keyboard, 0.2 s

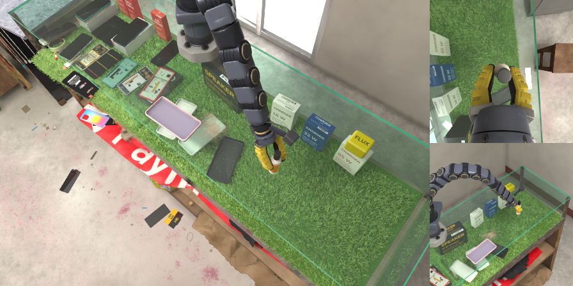R 91 718 335, 31 85 -42, -81 0 -58, 21. Camera 1852, -7 88 47, 100 8 0

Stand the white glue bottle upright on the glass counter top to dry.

> d33 s23 e1 x15
